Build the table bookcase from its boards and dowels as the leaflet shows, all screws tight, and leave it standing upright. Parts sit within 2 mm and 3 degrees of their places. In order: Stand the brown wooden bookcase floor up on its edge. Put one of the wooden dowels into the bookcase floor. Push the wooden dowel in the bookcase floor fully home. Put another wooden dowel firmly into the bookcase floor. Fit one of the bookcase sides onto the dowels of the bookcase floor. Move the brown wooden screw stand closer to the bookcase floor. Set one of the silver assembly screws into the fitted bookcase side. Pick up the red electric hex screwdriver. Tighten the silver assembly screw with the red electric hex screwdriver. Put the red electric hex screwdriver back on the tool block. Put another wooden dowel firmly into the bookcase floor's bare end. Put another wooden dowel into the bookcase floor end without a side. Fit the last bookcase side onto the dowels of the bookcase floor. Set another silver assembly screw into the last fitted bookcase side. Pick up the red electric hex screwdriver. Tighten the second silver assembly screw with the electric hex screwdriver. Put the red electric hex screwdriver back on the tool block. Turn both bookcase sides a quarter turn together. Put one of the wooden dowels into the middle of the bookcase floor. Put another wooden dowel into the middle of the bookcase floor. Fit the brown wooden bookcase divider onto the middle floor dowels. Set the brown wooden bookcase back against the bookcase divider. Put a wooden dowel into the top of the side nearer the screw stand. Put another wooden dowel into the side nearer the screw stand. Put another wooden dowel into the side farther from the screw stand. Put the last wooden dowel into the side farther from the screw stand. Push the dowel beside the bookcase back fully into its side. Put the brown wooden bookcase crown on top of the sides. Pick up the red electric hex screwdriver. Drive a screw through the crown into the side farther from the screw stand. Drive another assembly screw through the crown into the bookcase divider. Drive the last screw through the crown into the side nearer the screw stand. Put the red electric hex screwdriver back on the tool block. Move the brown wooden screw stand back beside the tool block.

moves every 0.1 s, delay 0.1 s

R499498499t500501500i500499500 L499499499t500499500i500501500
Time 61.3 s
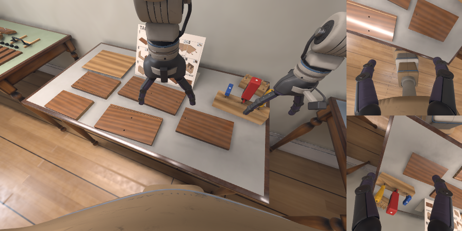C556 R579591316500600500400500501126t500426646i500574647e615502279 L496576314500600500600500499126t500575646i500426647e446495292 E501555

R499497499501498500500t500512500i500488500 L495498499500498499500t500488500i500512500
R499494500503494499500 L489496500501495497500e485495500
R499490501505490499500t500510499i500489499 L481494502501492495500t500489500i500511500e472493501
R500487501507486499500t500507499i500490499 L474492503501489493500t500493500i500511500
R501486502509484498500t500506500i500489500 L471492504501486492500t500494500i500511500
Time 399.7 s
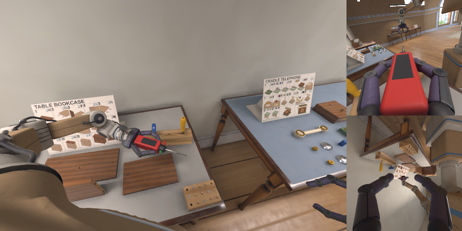C545 R606615282421553530465500406047t500468646i500531646e633551215 L482620328594505465465516408034t500525645i500474646e397580309 E528544

B505492495
hold
hold
hold
hold
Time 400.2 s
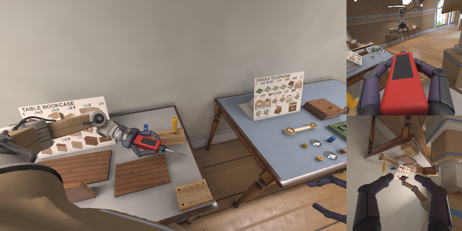C545 R607614282421553530465500406047t500468646i500531646e634551216 L482620328594505465465516408034t500525645i500474646e397580309 E528544

hold
hold
hold
L504500497504502500500
L510503496508504500500
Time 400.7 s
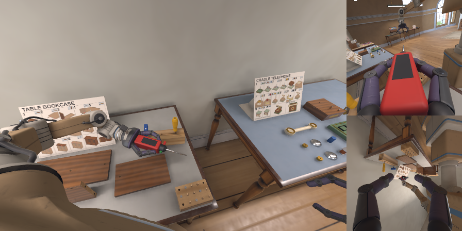C545 R606614282421553530465500406047t500468646i500531646e633551216 L482620328594505465465516408034t500525645i500474646e397580309 E528544

L516506494512506499500
L518508493515507499500
L519508493517508499500
L517507493517508499500
L516507494517509499500
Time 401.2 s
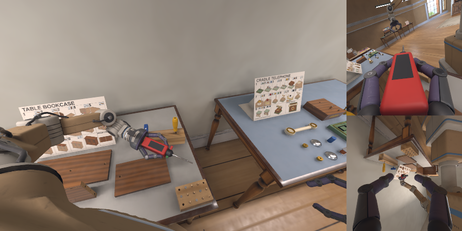C545 R606614282421553530465500406047t500468646i500531646e633551216 L491625325589513456455539420034t500525645i500474646e405580315 E528544

L515507495517509499500
L513506496516509499500
L512506496516510499500
L510505497516510500500
L508505499516510500500
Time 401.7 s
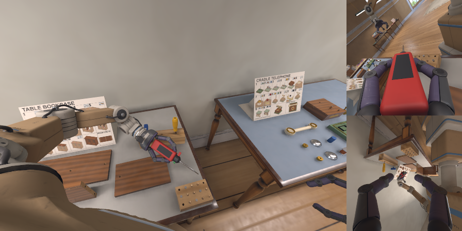C545 R606614282421553530465500406047t500468646i500531646e633551216 L498630323581525446444561444034t500525645i500474646e414577322 E528544

L507505499517510499500
L507504500516510499500
L505504502515510500500
L503504503516511500500
L502503504516511500500
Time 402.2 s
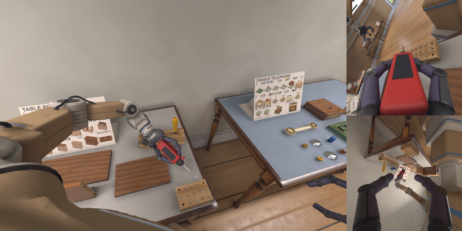C545 R606614282421553530465500406047t500468646i500531646e633551216 L502634324571540442437574475034t500525645i500474646e422572328 E528544

L502503505516510500500
L501503506515510500500
L499502508515511501500
L498501509515512501500
L498501510516512501500
